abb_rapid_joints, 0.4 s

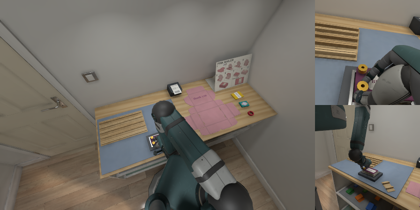R joints -58 82 124 -72 45, 231 344 71, -21 47 -86, 91 41 0, 7, tips 17 33 123, 16 64 126, 6 44 63. Torso joints 905. Base. Head 26 57. Camera 3 204 1023, 48 24 -84, 44 -90 0
MoveAbsJ [-58.5,82.1,123.6,-72.3,44.7], vmax, fine, tool0;
g_MoveTo 6.7;
Set_thumb [16.9,32.5,123.4];
Set_index [16.0,64.2,125.7];
Set_middle [6.5,44.3,63.1];
Set_torso [905.4];
Set_base [0.0,0.0,0.0];
Set_head [26.1,57.3];

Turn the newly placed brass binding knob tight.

MoveAbsJ [-61.6,73.3,123.4,-54.4,-0.4], vmax, fine, tool0;
g_MoveTo 8.0;
Set_thumb [17.2,31.2,123.4];
Set_index [16.1,64.4,124.8];
Set_middle [6.5,44.3,63.0];
Set_head [26.0,57.3];
